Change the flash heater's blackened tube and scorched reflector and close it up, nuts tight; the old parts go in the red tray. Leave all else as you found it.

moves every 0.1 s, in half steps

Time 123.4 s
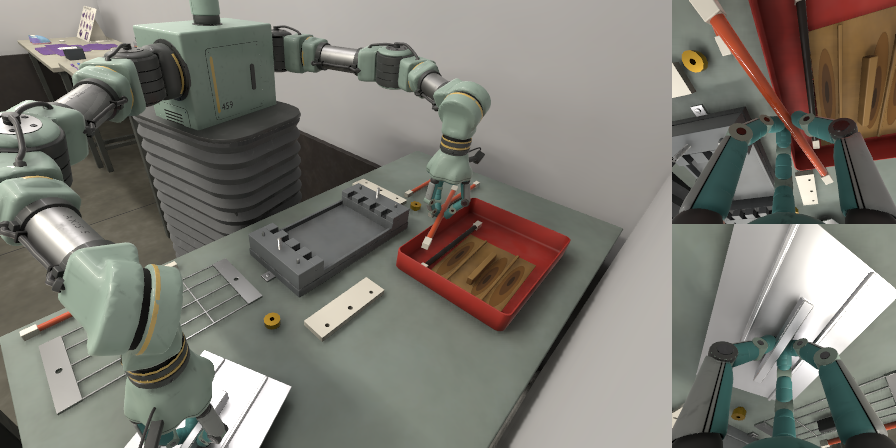C534 R456617306500600500408500539004t500481646i504503645m495503645e402543351 L562605421500600500588500452006t500518646i505496645m494496645e536541487

R533434590500508500500
R538440603500510500500 L498498504
R543446611500512500500
R543452615500512500500
R543458617500512500500
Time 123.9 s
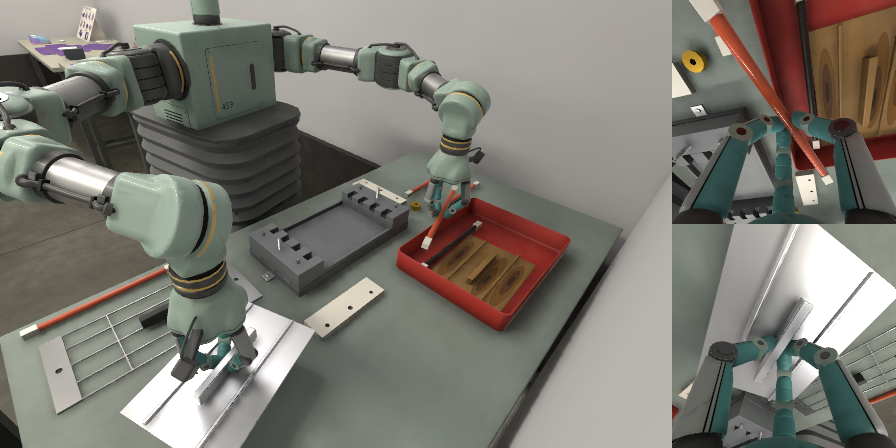C534 R464605326500600499411500546004t500481646i504503645m495503645e398537351 L562605421500600500588500452006t500518646i505496645m494496645e536541487

R543460619502512500500
R545464619502512500500
R545466619502512500500
R545470619500510500500
R545472619500510500500
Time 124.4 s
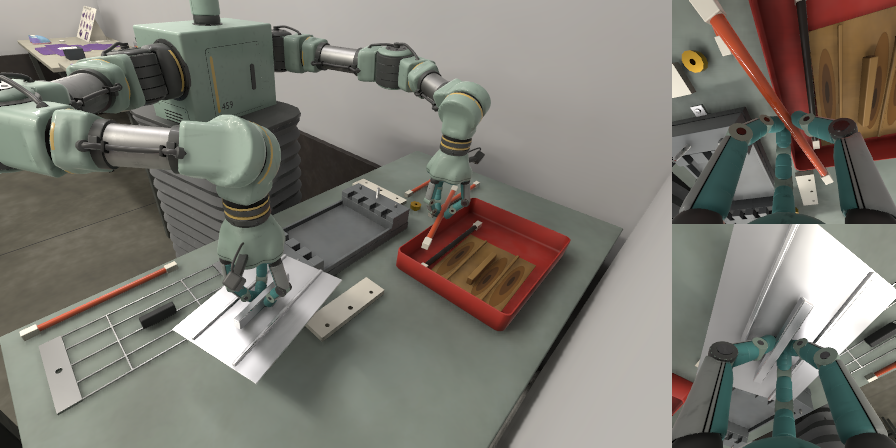C534 R473599350500600500415500553004t500481646i504503645m495503645e402534352 L562606421500600500588500452006t500518646i505496645m494496645e536541487

R545476621500512500500
R545478621502512500500
R545482621502512500500
R545484621500512500500e579492516
R545486621500512500500
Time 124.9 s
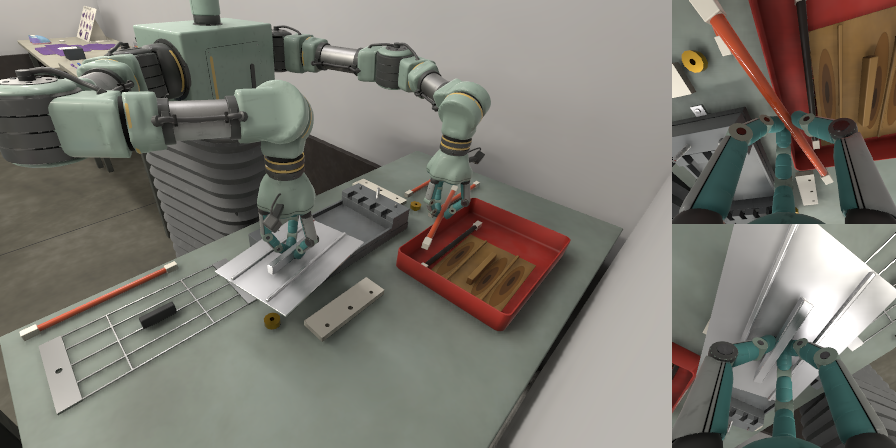C534 R482595374500600500420500560004t500481646i504503645m495503645e415533354 L562606421500600500588500452006t500518646i505496645m494496645e536541487

R546488623500512500500
R546492623502512500500
R546498623500512500500
R545504621500512500500
R545512619500512500500
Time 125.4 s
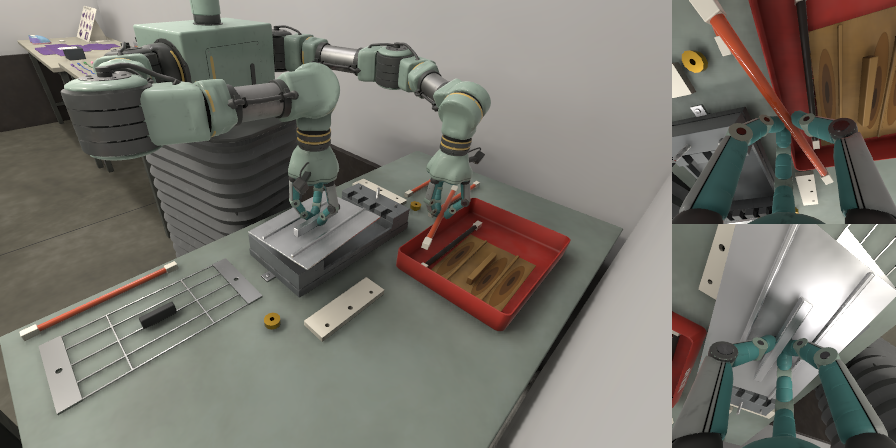C534 R492595399500600500425500566004t500482646i505503645m495503645e434533360 L562606421500600500588500452006t500518646i505496645m494496645e536541487

R543520615500512500500
R538532603502510500500
R531540586502508500500
R520546557
R511542533500504498500
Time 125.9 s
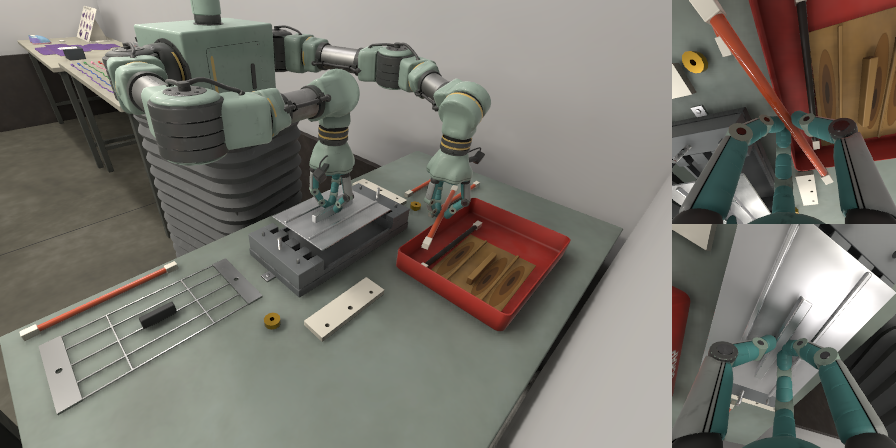C534 R500602419499600500430499571004t500482646i504503645m495503645e451540369 L562606421500600500588500452006t500518646i505496645m494496645e536541487

R503528514
hold
R498500502500500500500
hold
R498496502
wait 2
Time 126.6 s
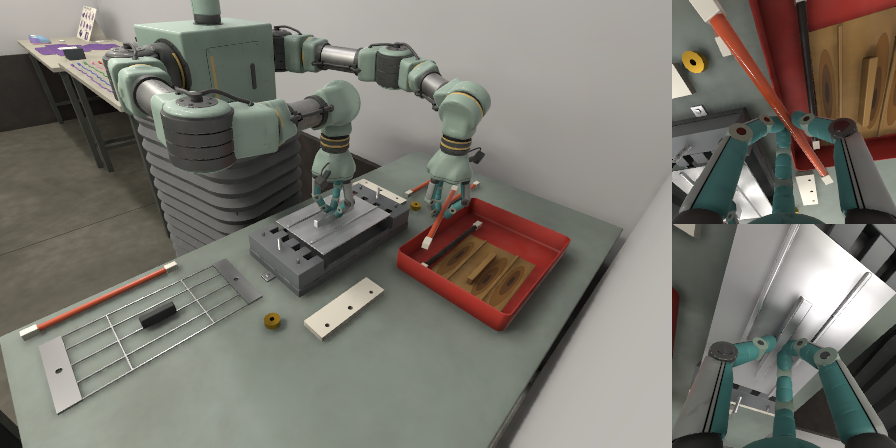C534 R500606421500600500430500572004t500482646i505503645m495503645e452543370 L562606421500600500588500452006t500518646i505496645m494496645e536541487

hold
R498498500
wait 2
R496496500
R496492498500502498500
R496494498
R496498498
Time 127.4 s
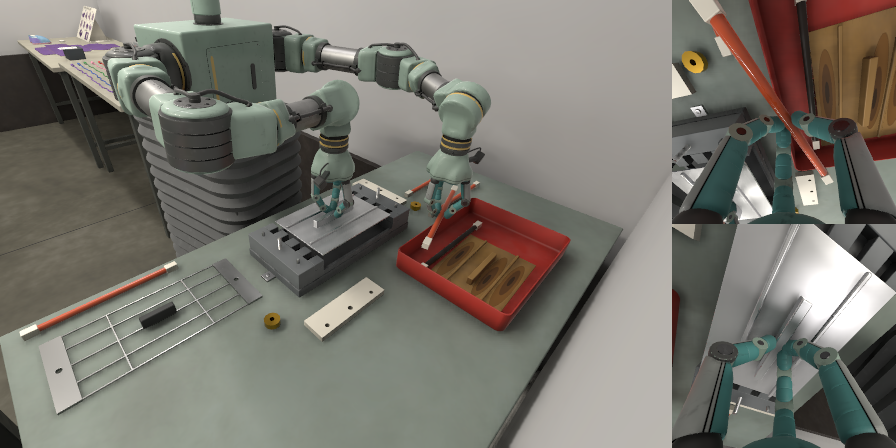C534 R500606420500600500431500572004t500482646i505503645m495503645e451543370 L562606421500600500588500452006t500518646i505496645m494496645e536541487

R498506500
R498510502
R498512502
R498512502
R498512502
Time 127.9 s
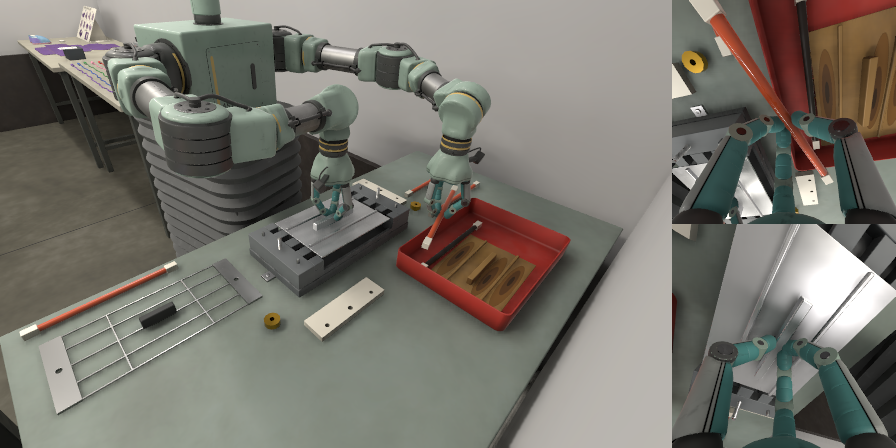C534 R500608420501600500431500572004t500482646i504503645m495503645e451544370 L562606421500600500588500452006t500518646i505496645m494496645e536541487

R498512502
R498512502
R498512502
R498510502
R498510500
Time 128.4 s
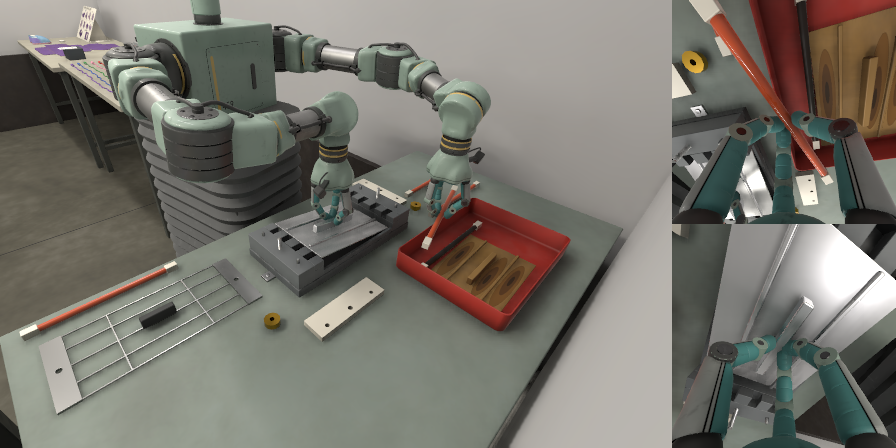C534 R500611420500600500431500572004t500482646i504503645m495503645e451546370 L562606421500600500588500452006t500518646i505496645m494496645e536541487

R498510500
R498512500
R498512502
R498496502
hold
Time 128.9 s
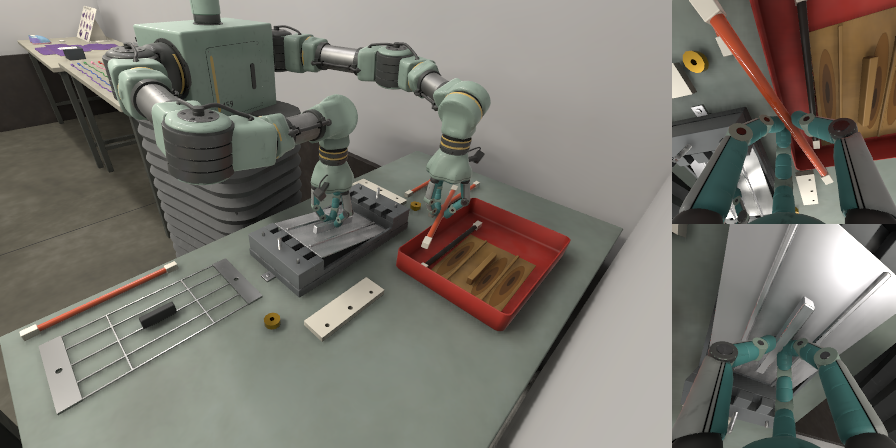C534 R500612420501600500431501573004t500482645i504503645m495503645e451547370 L562605421500600500588500452006t500518646i505496645m494496645e536541487

hold
hold
hold
R496496502
R496492502
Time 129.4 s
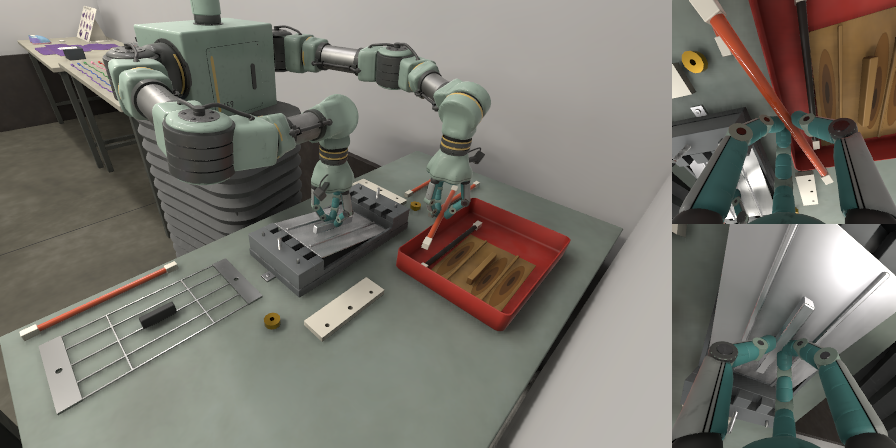C534 R500612420500600500431500572004t500482645i504503645m495503645e451547370 L562606421500600500588500452006t500518646i505496645m494496645e536541487

R496482500
R498474500
R498468500
R498468502
R498468502
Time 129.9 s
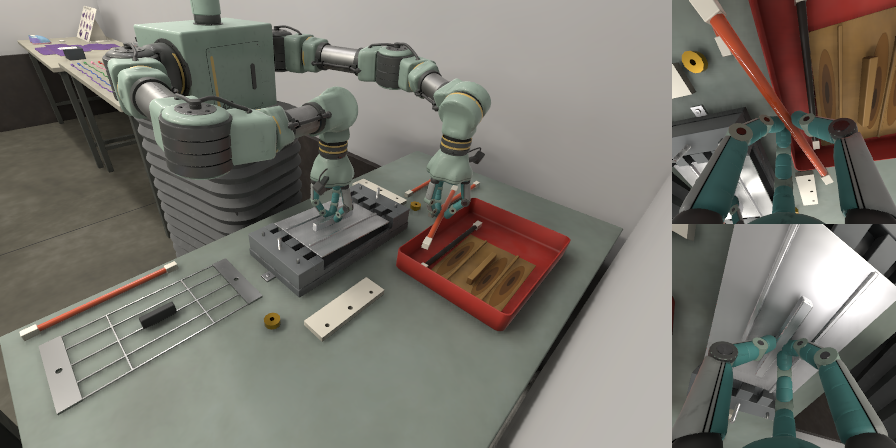C534 R500608420500600500431500572004t500482645i504503645m495503645e451544370 L562606421500600500588500452006t500518646i505496645m494496645e536541487

R498474502
R500482502
hold
hold
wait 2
R498496502502502498500
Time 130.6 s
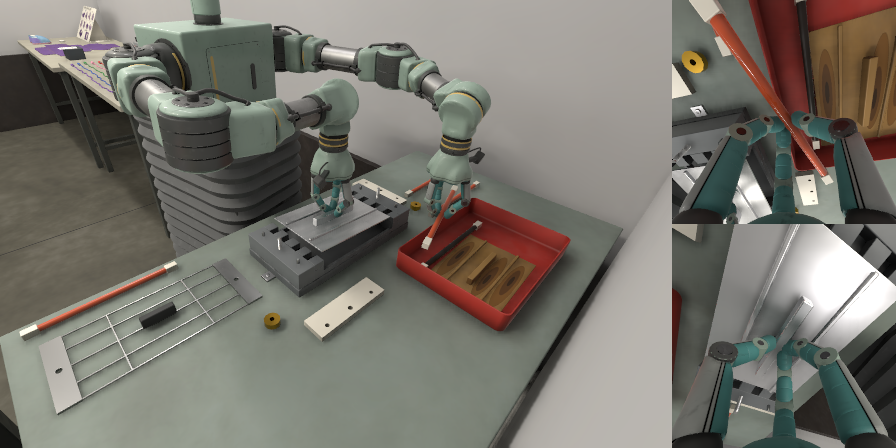C534 R500605420500600500431500572004t500482645i504503645m495503645e451542370 L562606421500600500588500452006t500518646i505496645m494496645e536541487

R498496502504502496500
R498496502506502496500
R496496502506500494500
R496494502506500494500
R496496502506500494500
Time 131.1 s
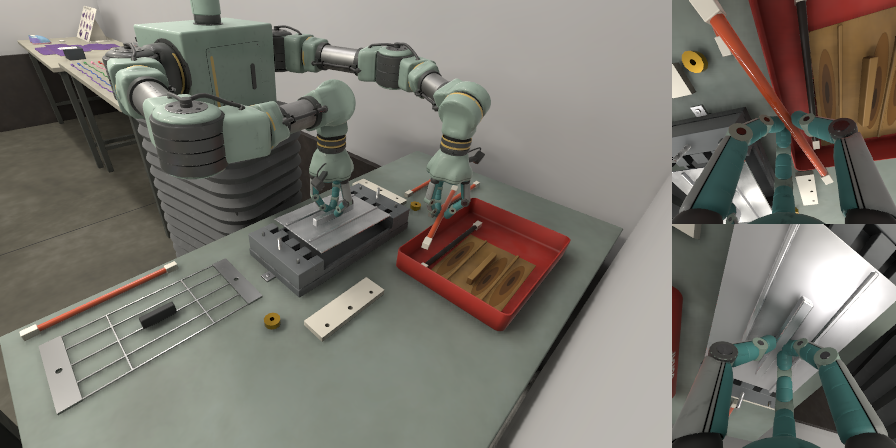C534 R500605420504600504432500573004t500482645i504503645m495503645e449544368 L562606421500600500588500452006t500518646i505496645m494496645e536541487

R498500502
R498506502
R498510502
R498510500
R498512500
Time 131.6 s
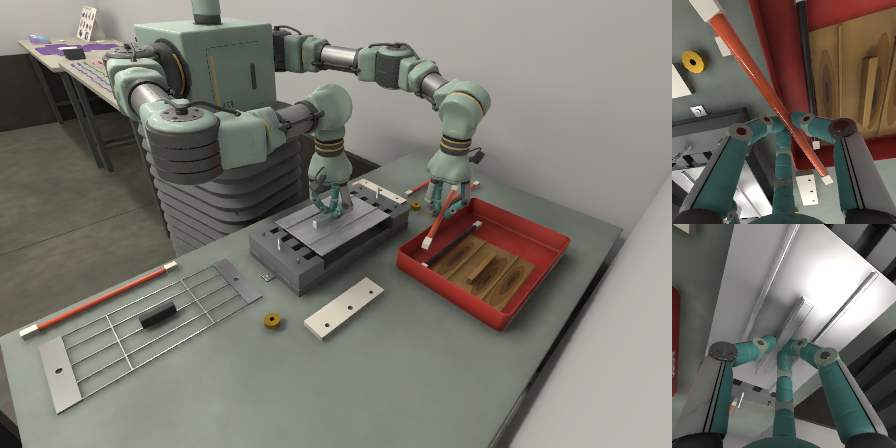C534 R500607420505600505432500573004t500482645i504503645m495503645e448546367 L562606421500600500588500452006t500518646i505496645m494496645e536541487

R498510500
R498512502
R498510502
R498512502
R498510502
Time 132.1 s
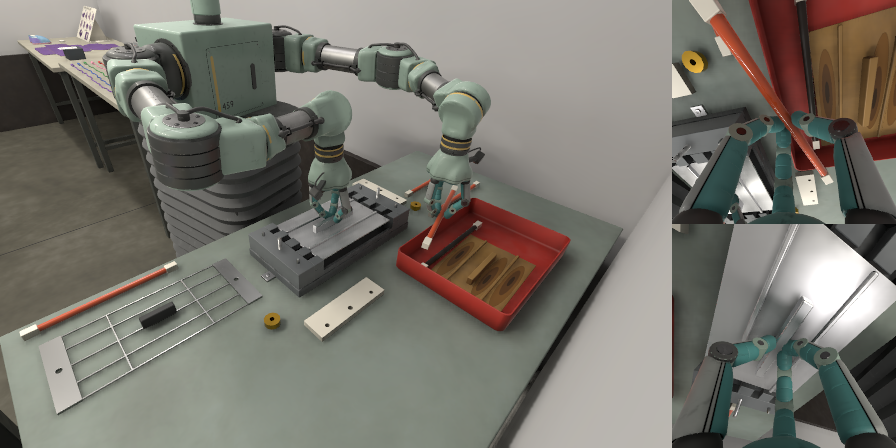C534 R500610420505600505432500573004t500482645i504503645m495503645e447548367 L562606421500600500588500452006t500518646i505496645m494496645e536541487

R500510502
R500510502
R498512502
R498512502
R496512502
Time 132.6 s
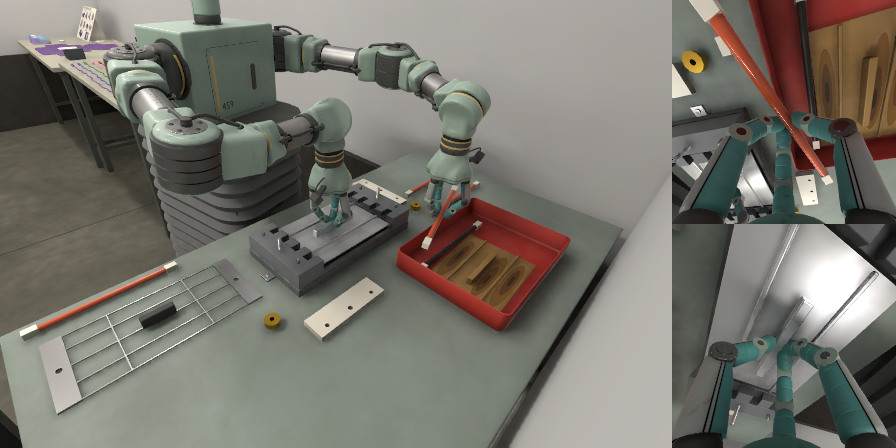C534 R500613420505600505432500573004t500482645i504503645m495503645e448550368 L562606421500600500588500452006t500518646i505496645m494496645e536541487

R498510502
R498510502
R498510502
R498510502
R498510502
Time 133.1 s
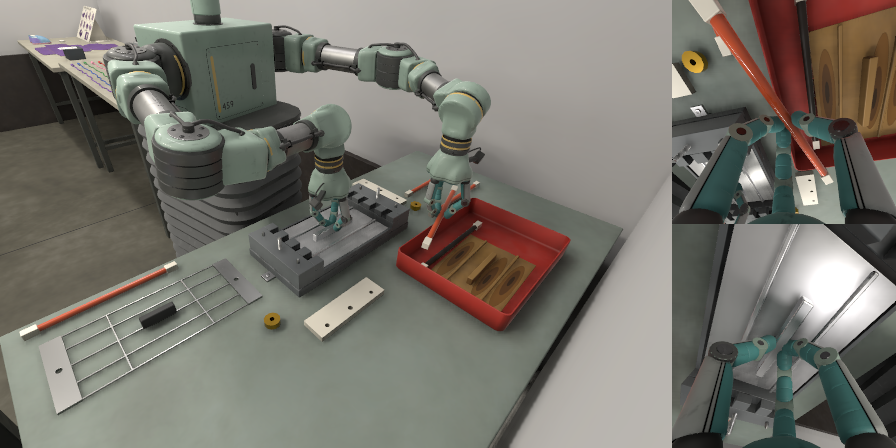C534 R500616420505600505432500573004t500482645i504503645m495503645e447552368 L562606421500600500588500452006t500518646i505496645m494496645e536541487

hold
R498502502
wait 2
R498498502t500515492i482489486m519489486
Rt500501500i499500500m501500500
Rt500499500i501501500m499501500
Rt500498500i502501500m498501500
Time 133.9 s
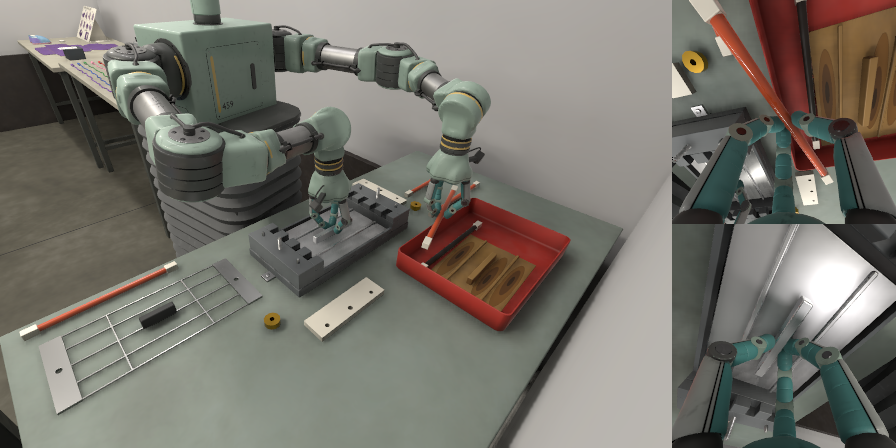C534 R500617420505600505432500573009t500479646i507505646m493505646e447553368 L562605421500600500588500452006t500518646i505496645m494496645e536541487

Rt500497499i502501499m498501499
Rt500492500i510505500m490505500
Rt500491500i513507500m487506500
Rt500495501m489506501
Rt500501500m493503501
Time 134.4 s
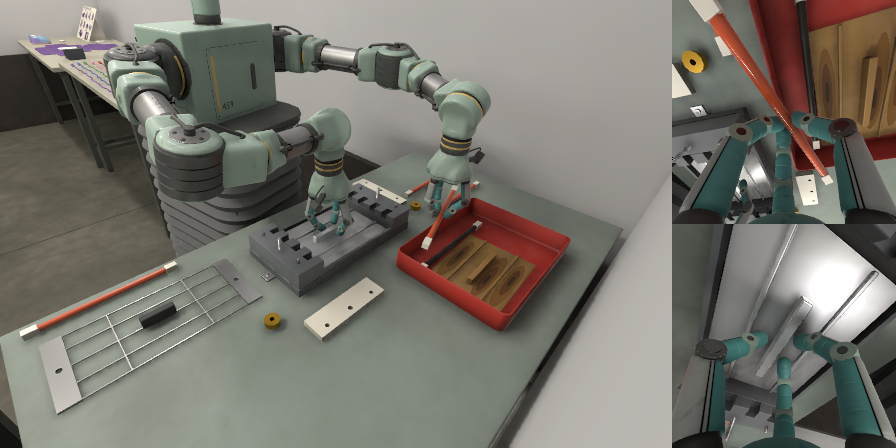C534 R500617420505600505432500573033t500471646i519511646m481511646e447553368 L562606421500600500588500452006t500518646i505496645m494496645e536541487

Rt500505501m497502501
hold
hold
Rt500501500
Ri501500500m499500500
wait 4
R498488500
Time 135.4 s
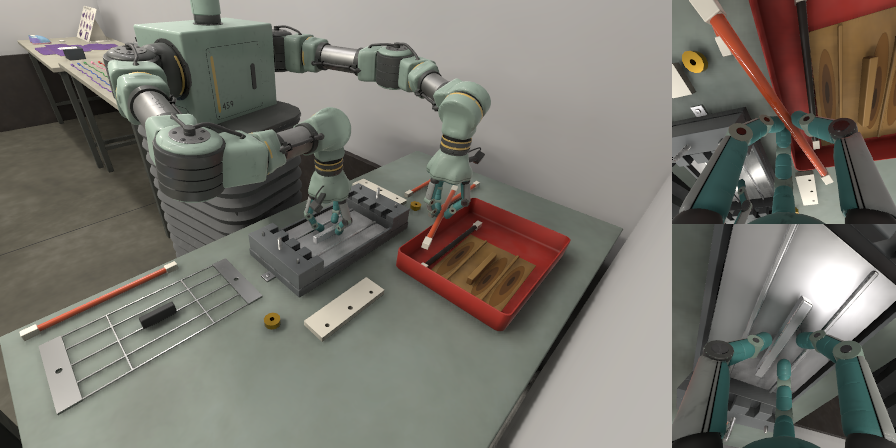C534 R500617420505600505432500573033t500476647i521512646m479512646e447553368 L562606421500600500588500452006t500518646i505496645m494496645e536541487

R498470500
R494448494 L490494505
R485430485 L476488506500502500500
R467426464 L455484510498506500500
R441432442498500502500 L433480513498508498500
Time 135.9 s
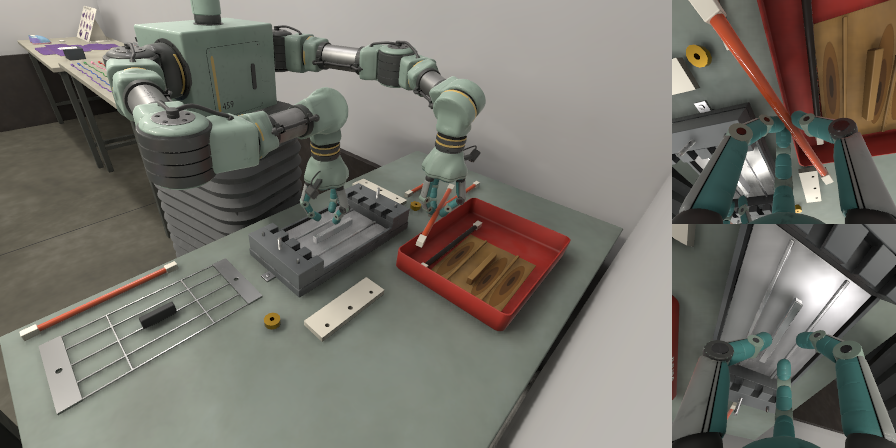C534 R497606417506600505432500573033t500476647i521512646m479512646e445546366 L558604421500600500587500451006t500518646i505496645m494496645e537540489

R420446420 L409480517498510498500
R403462409 L391480518498512498500
R394476406498498502500 L379482519498514498500
R389488408 L373484520498516500500
R385496413 L371486520498516500500
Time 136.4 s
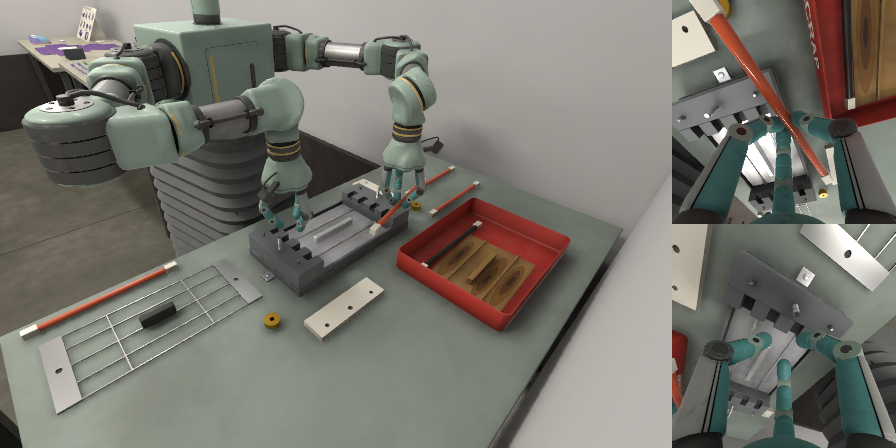C534 R477600398504600504431500573033t500476647i521512646m479512646e421540355 L536601425502600498582497443006t500518646i505496645m494496645e541538496

R381502419496500502500 L371490522500516500500
R378506425 L371492524500516498500
R374510431496498502500 L371496524500516498500
R371514438498498504500 L373500522498516498500
R369518444 L373506522498516500500
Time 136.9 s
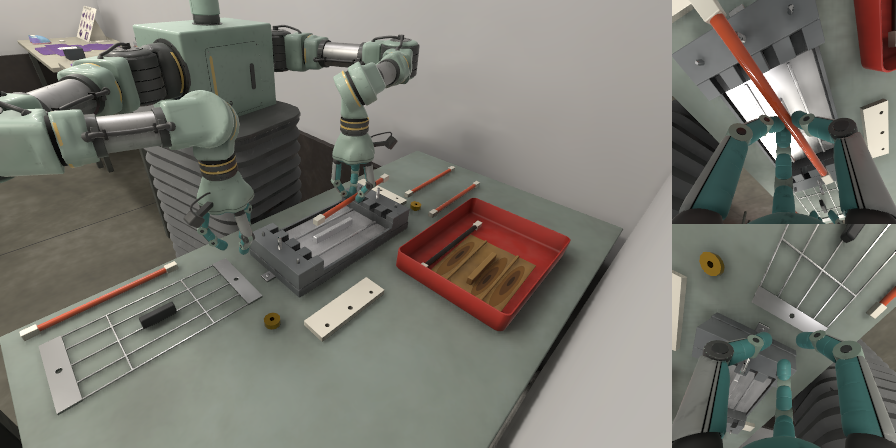C534 R451602382503600503431500572033t500476647i521512646m479512646e389540352 L509600428503600497575495434006t500518646i505496645m494496645e540538494

R368520450498500504500 L381514521498514500500e481528459
R364522456496500502500 L395524520498512500500
R363522462496500502500 L419532516498510500500
R361524471496498502500 L447536510
R362526477 L470532506500504500500
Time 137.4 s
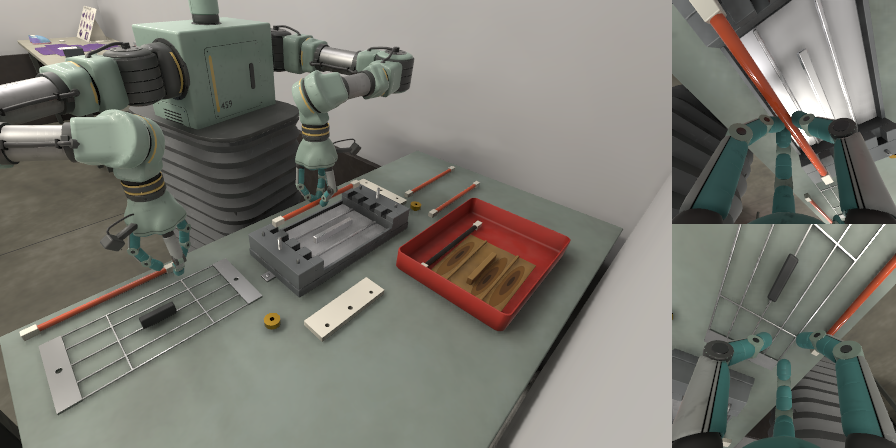C534 R423608373502600501430501572033t500476647i521512646m479512646e356542360 L491606431503600495570494428006t500518646i505496645m494496645e536544487

R362528483
R365530486498500502500e375504596
R369532492496500504500e387504597 Le498504498
R385532497
R412528501
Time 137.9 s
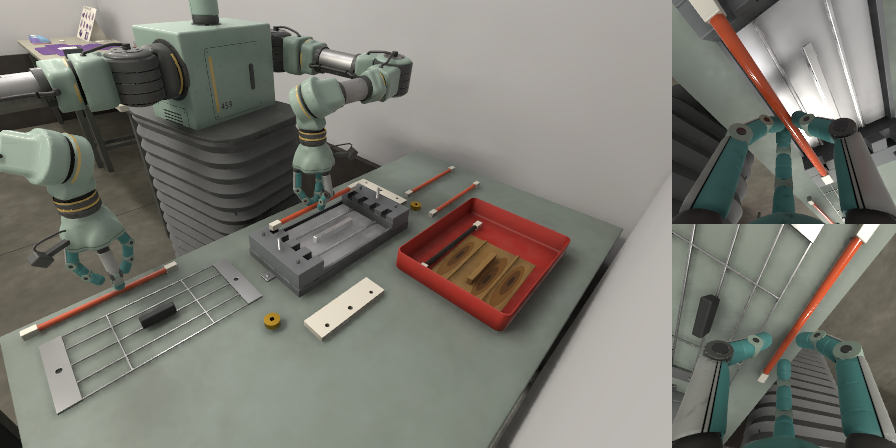C534 R397615370501600500430501572033t500476647i521512646m479512646e330543380 L490608431503600495569494428006t500518646i505496645m494496645e535546486

R442522502
hold
hold
hold
hold
hold
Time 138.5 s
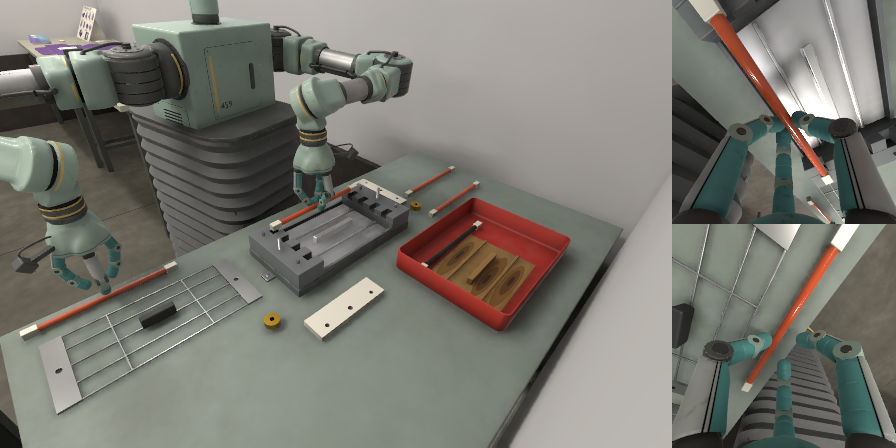C534 R391617370500600500430500572033t500476647i521512646m479512646e324542386 L490608431503600496569495428006t500518646i505496645m494496645e535546486

hold
hold
hold
R502498502
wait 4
L500498504498500498500
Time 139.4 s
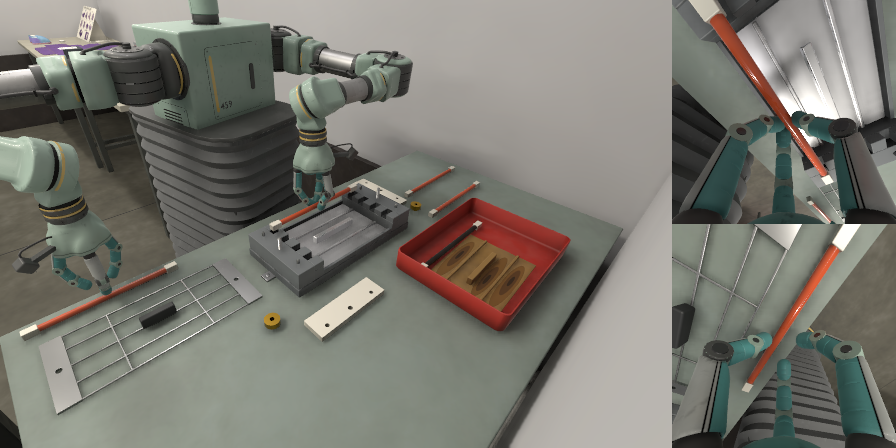C534 R392617370500600500430500572033t500476647i521512646m479512646e325542385 L490608431503600496569495428006t500518646i505496645m494496645e535546486

L500500504496500498500
L500500504494502496500
L500500504492502497500
L500500504
L500504504
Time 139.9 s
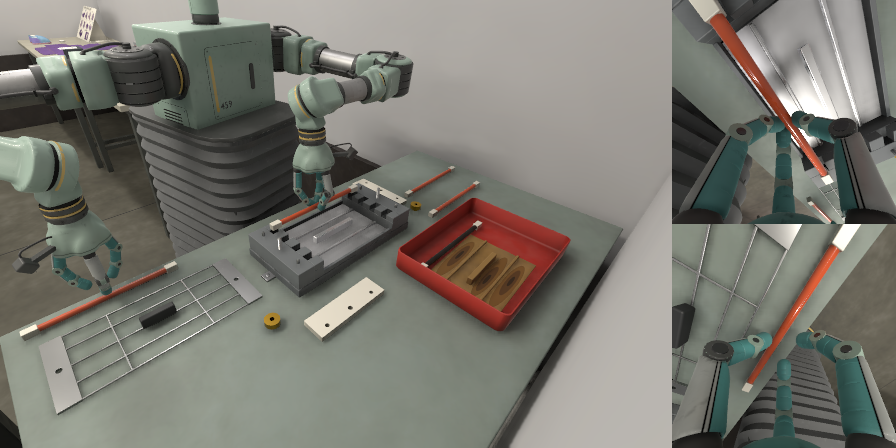C534 R392617370500600500430500572033t500476647i521512646m479512646e325542385 L490609431505600492569490428006t500518646i505496645m494496645e536547487

L500508504
L498512504
L500512502
L498512502
L500510502
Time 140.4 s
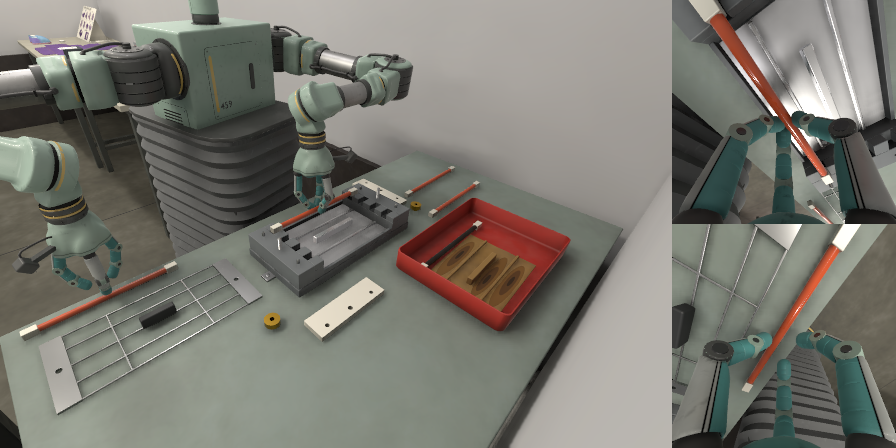C534 R392617370500600500430500572033t500476647i521512646m479512646e325542385 L490611431505599491569490428006t500518646i505496645m494496645e536548487

L498510504
L500510504
L500512504
L500510502
hold
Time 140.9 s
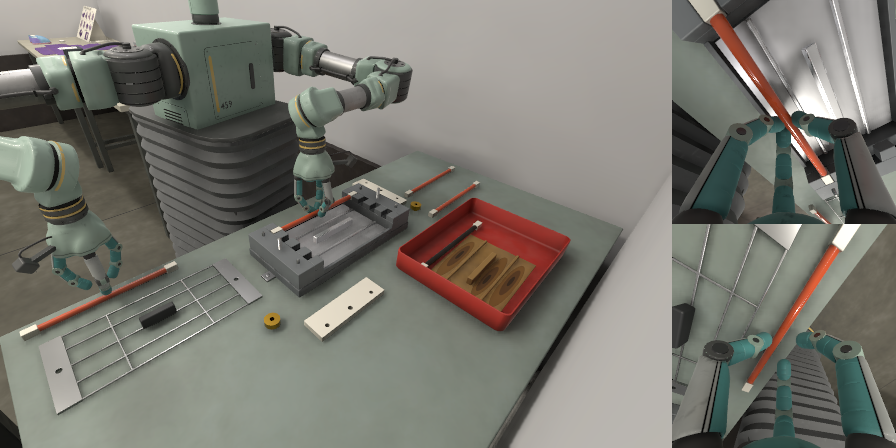C534 R392617370500600500430500572033t500476647i521512646m479512646e325542385 L490614431505599491569490428006t500518646i505496645m494496645e536550487

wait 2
Lt500492496i491506494m508505495
Lt500499500i499500500m501500500
Lt500501500i501499500m499499500
Lt500502500i502499500m498499500
Lt500504499i503499499m497499499
Lt500508500i511495500m490495501
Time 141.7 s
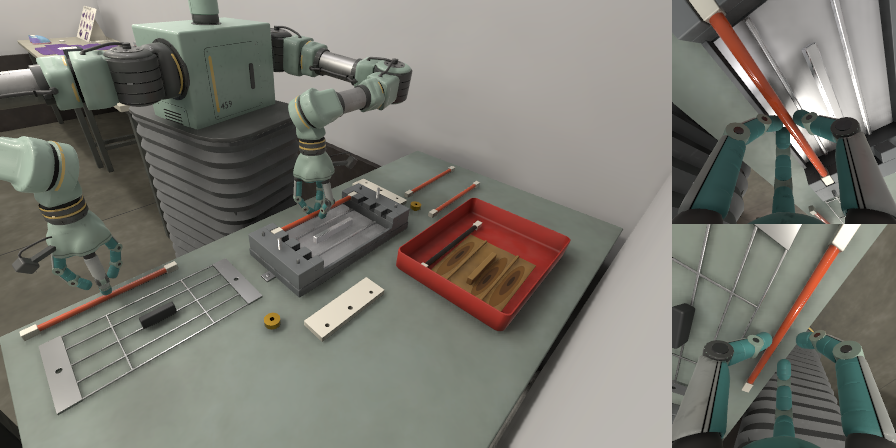C534 R392617370500600500430500572033t500476647i521512646m479512646e325542385 L490614431505599491569490428012t500521647i507494646m491494645e536550487

Lt500508500i513494501m489495502
Lt500503500i511495501m490495502
Lt500497500
Li503499500
L498488502t500498500
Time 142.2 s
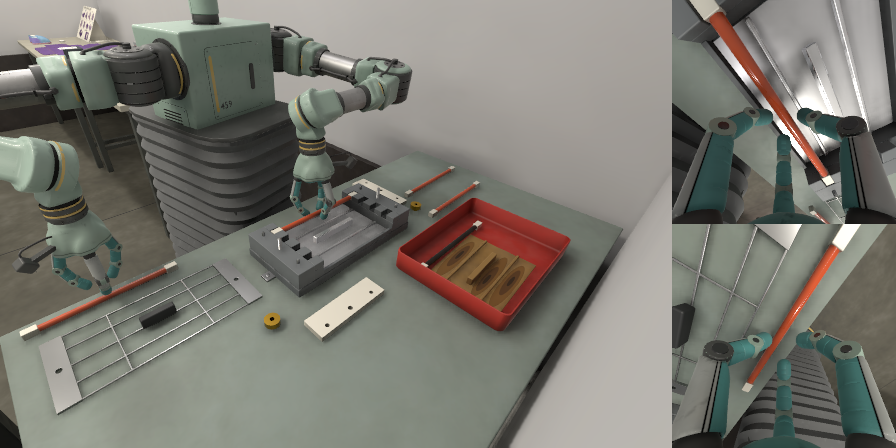C534 R392617370500600500430500572033t500476647i521512646m479512646e325542385 L490614431505599491569490428032t500525647i520488646m480488647e536551487

L498470502
L502452506
L511440511
L530442526
L556452544
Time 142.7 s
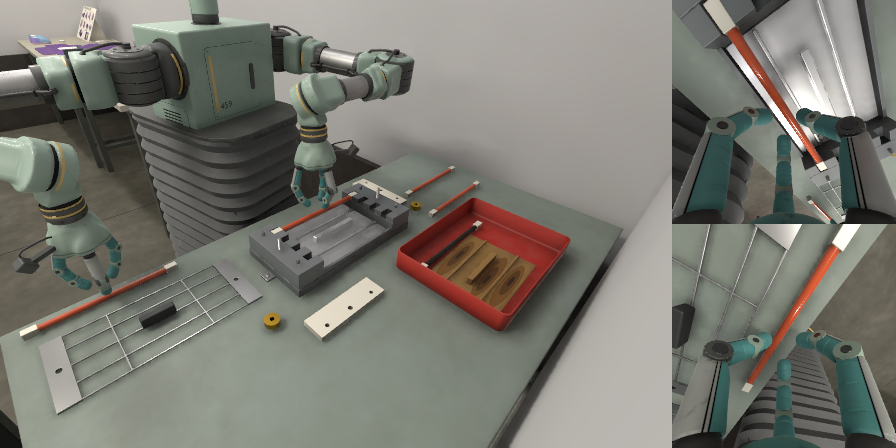C534 R392617370500600500430500572033t500476647i521512646m479512646e325542385 L492606432505599491568490428032t500525647i521488646m479488647e537545489

L581466564502498502500
L600482581
L611494588504500502500
L613504590504500502500
L613510590504500502500
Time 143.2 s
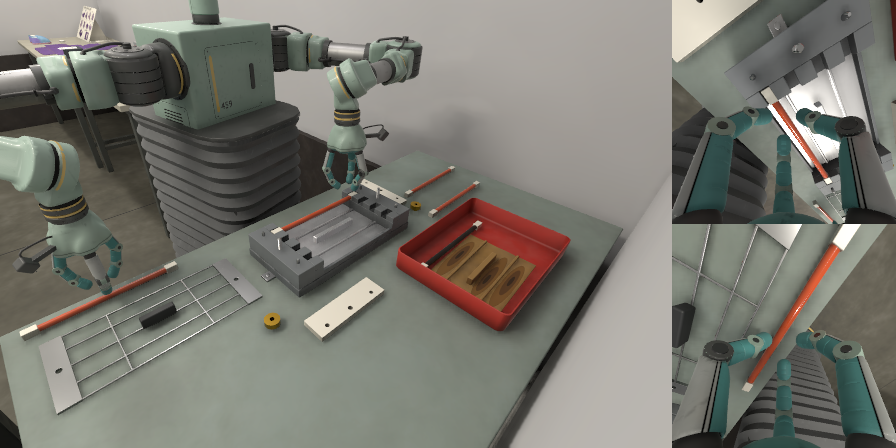C534 R392617370500600500430500572033t500476647i521512646m479512646e325542385 L511602448504600493569492428033t500525647i521488646m479488647e546541512

L613514588504498502500
L613516588
L613518588504500502500
L613520590
L613522590504500502500
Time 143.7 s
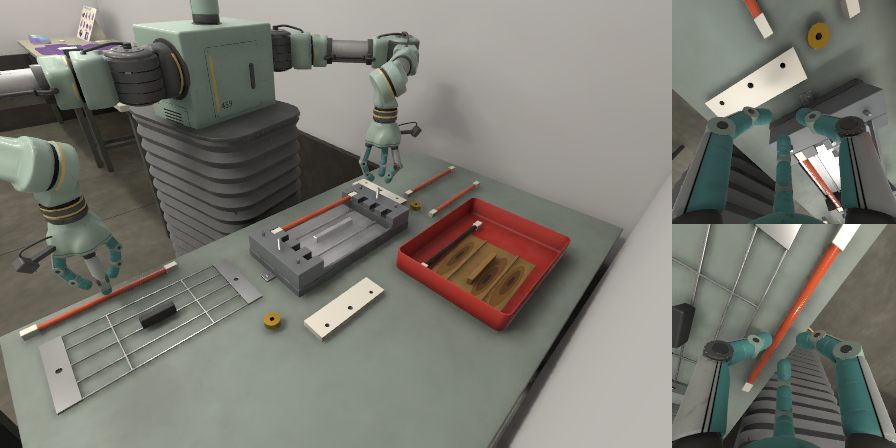C534 R392617370500600500430500572033t500476647i521512646m479512646e325542385 L535606465502600495569495428033t500525647i521488646m479488647e548541537

L613524590
L613526588504498502500
L613528588
L613528586504498502500
L609528586
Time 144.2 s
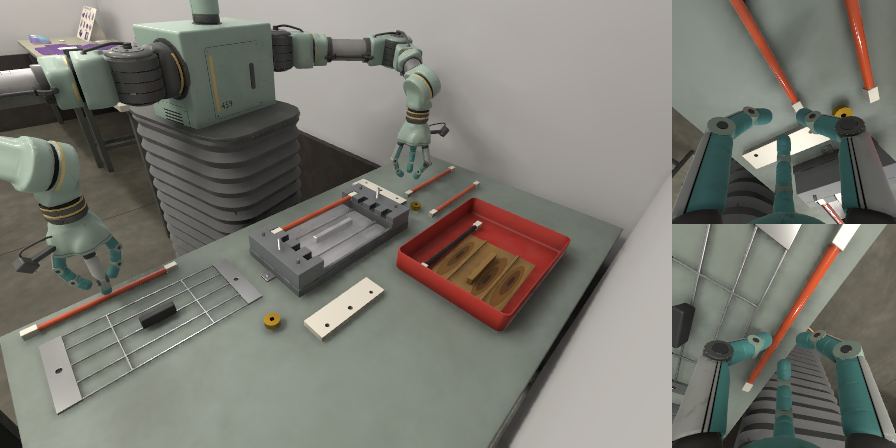C534 R392617370500600500430500572033t500476647i521512646m479512646e325542385 L558612484501600498570498429033t500525647i521488646m479488647e546542554

L605528582
L590524571502500500500
L571520557502500500500
L547512539
hold
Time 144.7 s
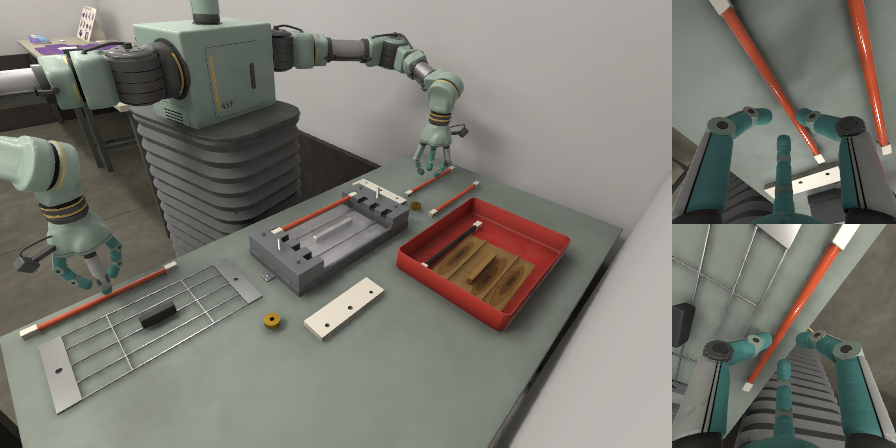C534 R392617370500600500430500572033t500476647i521512646m479512646e325542385 L576617497500600499570499429033t500525647i521488646m479488647e544544559

L509500507
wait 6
L498498500
hold
hold
L498508500
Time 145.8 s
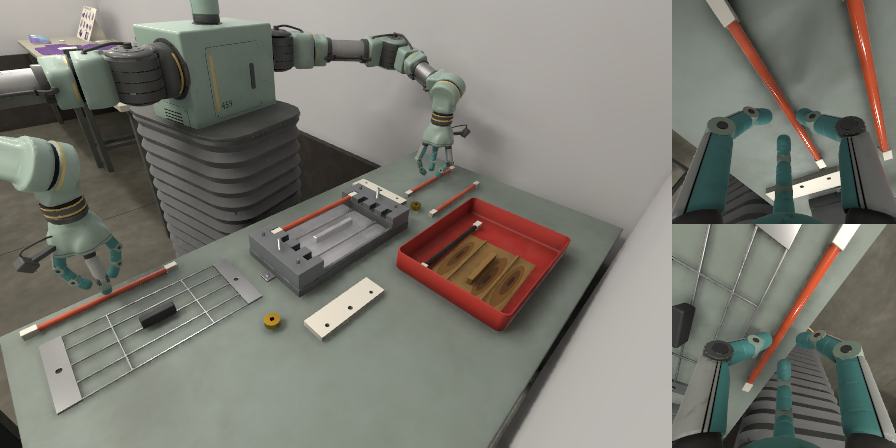C534 R392617370500600500430500572033t500476647i521512646m479512646e325542385 L577618498500600499570499429033t500525647i521488646m479488647e544544559

L498520500502500502500
L498530500
L500532500
L500526502
L498520502
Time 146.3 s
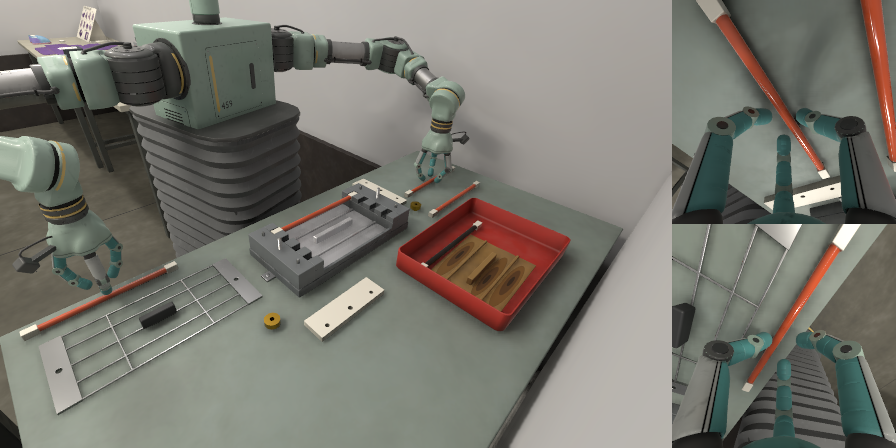C534 R392617370500600500430500572033t500476647i521512646m479512646e325542385 L577623498499600500570501429033t500525647i521488646m479488647e545547558

hold
hold
Lm499500500
Lt500496500i497502500m503502500
Lt500495500i496502500m504503500
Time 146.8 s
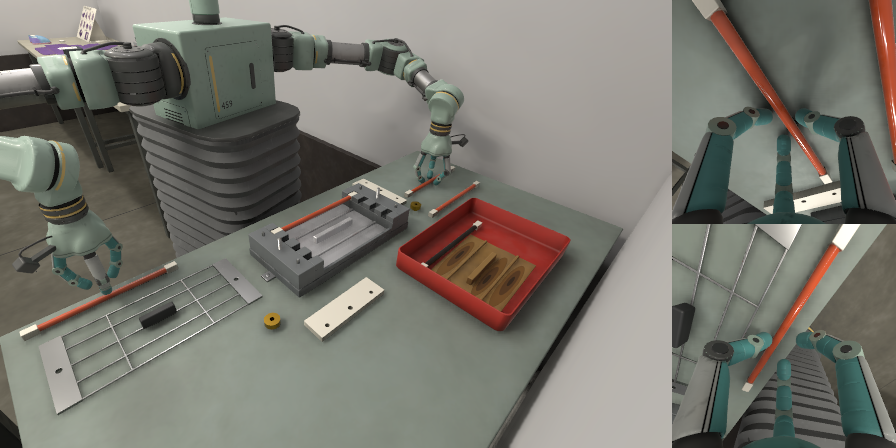C534 R392617370500600500430500572033t500476647i521512646m479512646e325542385 L577625498500600500570501429029t500523647i520489646m480489647e545548557

Lt500495500i496502500
Lt500495500i496502500m504503500
Lt500495500i496502500m504502500
Lt500495500i496502500m504502500
Lt500500499i496503500m505502500
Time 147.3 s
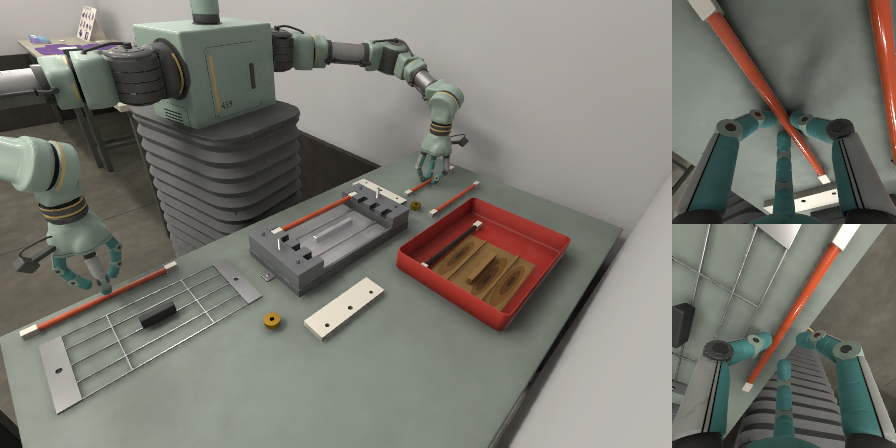C534 R392617370500600500430500572033t500476647i521512646m479512646e325542385 L577624498500600500570501429018t500516647i514491647m486491647e545548557

L500500502t500501500i496503500m505503500
Li496503500m505503500
L500500502i495503500m505504500
Li495503499m501501499
Li495504499
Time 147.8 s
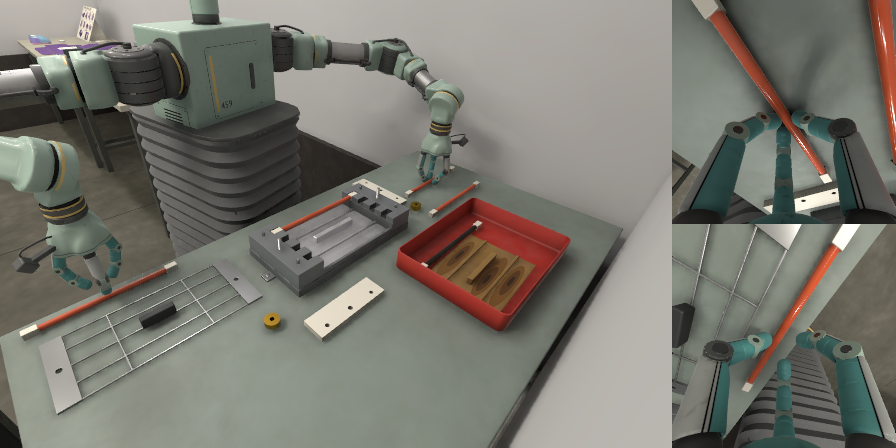C534 R392617370500600500430500572033t500476647i521512646m479512646e325542385 L577624498500600500570501429012t500519647i509494647m490494647e545548557

Li495504499
Li495504500
Lt500494498i495504497m505503498
Lt500488495i488508491m512508493
Lt500482491i482512485m518511488
Lt500482491i482512485m518511487
Li482512486
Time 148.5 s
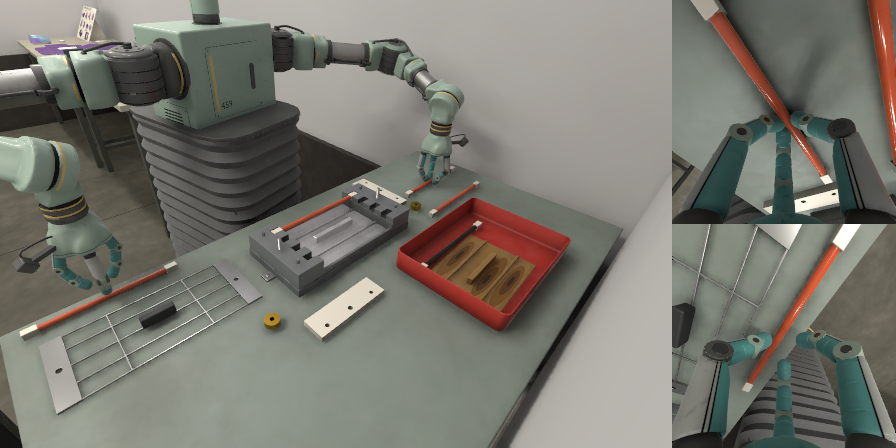C534 R392617370500600500430500572033t500476647i521512646m479512646e325542385 L577625498500600500570501429005t500517647i505495646m494495645e545548557

hold
hold
L498484502
L496468500
L487446491
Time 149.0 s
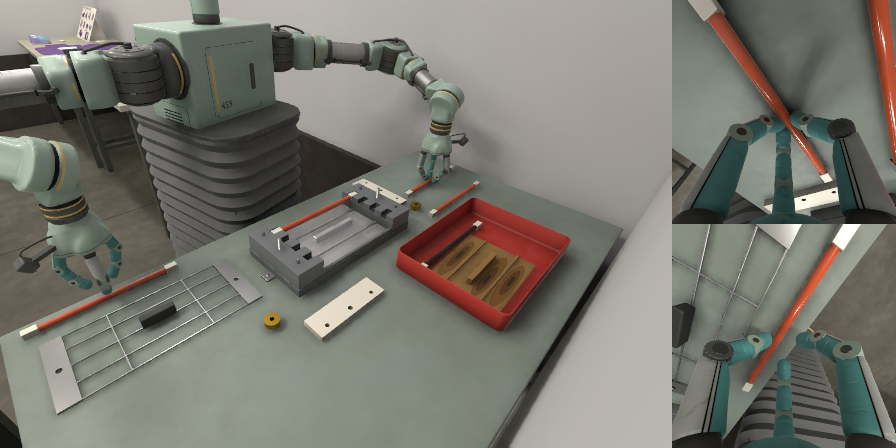C534 R392617370500600500430500572033t500476647i521512646m479512646e325542385 L577623498499600500570501429005t500517647i505495646m494496645e545547558

L476430480
L455424463
L440422448
L425430436498500498500
L420438428
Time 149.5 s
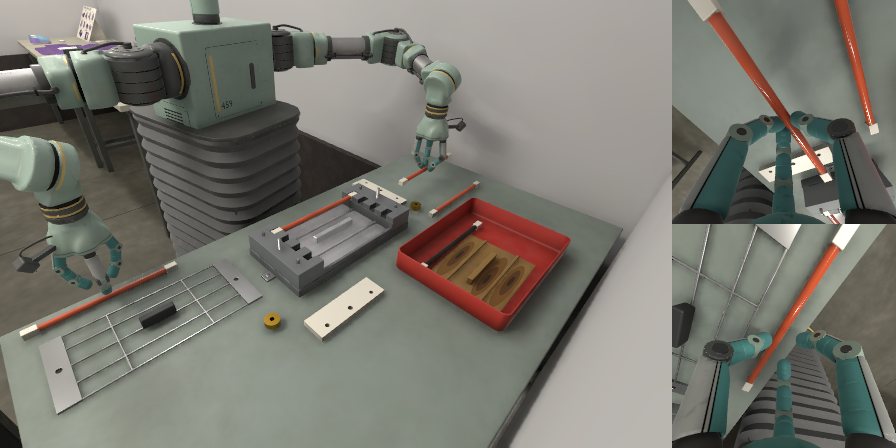C534 R392617370500600500430500572033t500476647i521512646m479512646e325542385 L569609490500600500570500429005t500517647i505495646m494496645e545540556

L414448424
L412456423
L410462423
L410466421
L408470421498500500500
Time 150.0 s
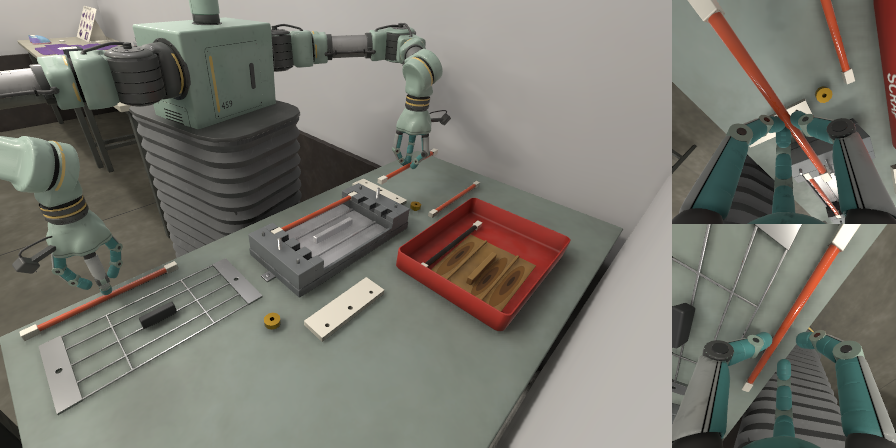C534 R392617370500600500430500572033t500476647i521512646m479512646e325542385 L551600473501600500570499429005t500517647i505495646m494496645e547536544

L408474421
L406478421498502498500
L408482421
L408486419
L408490419498500500500
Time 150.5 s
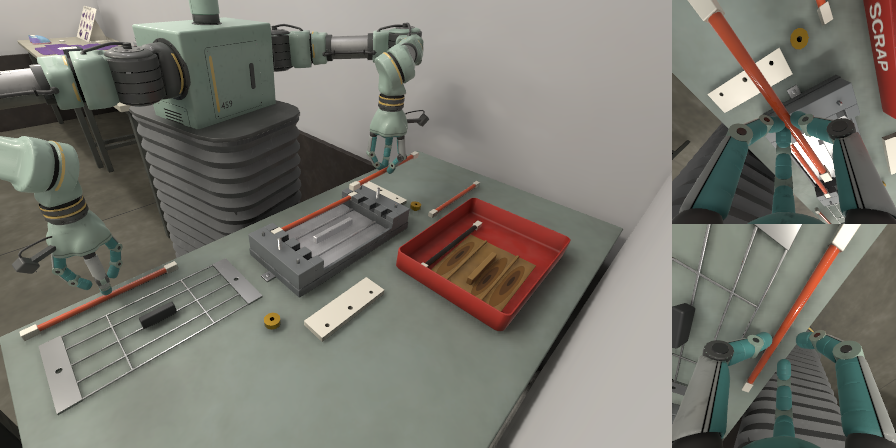C534 R392617370500600500430500572033t500476647i521512646m479512646e325542385 L532596456502600499570498428005t500517647i505495646m494496645e548535525

L406494419
L406498419
L408504419498500500500
L408510421
L408518421
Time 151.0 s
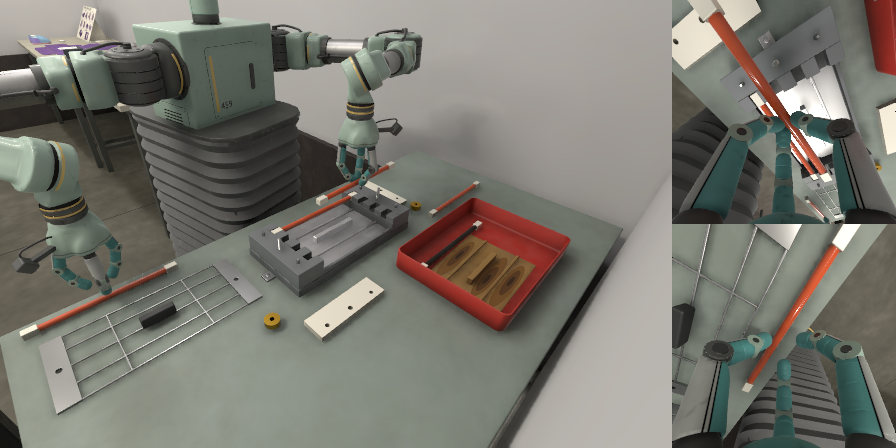C534 R392617370500600500430500572033t500476647i521512646m479512646e325542385 L513596438502600498570497428005t500517647i505495646m494496645e543536503

L412526425498500498500
L423536434
L438544449
L459548467
L477544482
